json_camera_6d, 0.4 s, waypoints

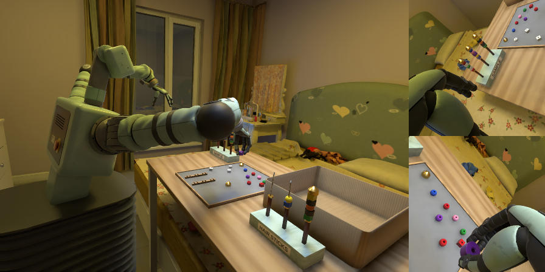R 146 64 878, -5 97 23, 83 -9 56, 15, tips 13 25 105, 17 53 106, 3 53 105. L -245 -179 1257, -5 97 23, -100 -4 -5, 81, tips 13 10 103, 18 -89 104, 3 -90 105. Base. Camera 1209, 5 -97 -23
{"right": {"position": [0.146, 0.064, 0.878], "rotation": [-0.561, -0.216, 0.799, 0.827, -0.093, 0.555], "gripper": 0.015, "thumb": [0.013, 0.025, 0.105], "index": [0.017, 0.053, 0.106], "middle": [0.003, 0.053, 0.105]}, "left": {"position": [-0.245, -0.179, 1.257], "rotation": [0.040, 0.233, -0.972, -0.998, -0.036, -0.049], "gripper": 0.081, "thumb": [0.013, 0.010, 0.103], "index": [0.018, -0.089, 0.104], "middle": [0.003, -0.090, 0.105]}, "base": [0.000, 0.000, 0.000]}

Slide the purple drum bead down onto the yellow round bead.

{"right": {"position": [0.187, 0.053, 0.743], "rotation": [-0.614, -0.207, 0.762, 0.788, -0.101, 0.608], "gripper": 0.001, "thumb": [0.014, 0.038, 0.101], "index": [0.017, 0.043, 0.103], "middle": [0.003, 0.048, 0.103]}, "left": {"position": [-0.245, -0.179, 1.257], "rotation": [0.040, 0.234, -0.971, -0.998, -0.037, -0.050], "gripper": 0.081, "thumb": [0.013, 0.010, 0.103], "index": [0.018, -0.089, 0.104], "middle": [0.003, -0.090, 0.105]}, "base": [0.000, 0.000, 0.000]}
